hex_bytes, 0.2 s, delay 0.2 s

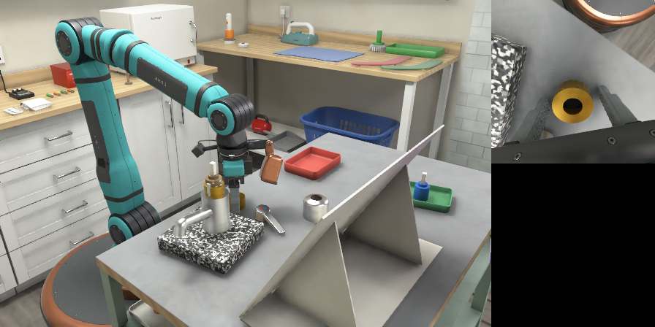R -41 535 924, 0 100 0, -5 0 100, 72. Camera 551, -1 43 90, 100 3 0

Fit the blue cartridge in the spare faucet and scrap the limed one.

8897E06977F673F88E593
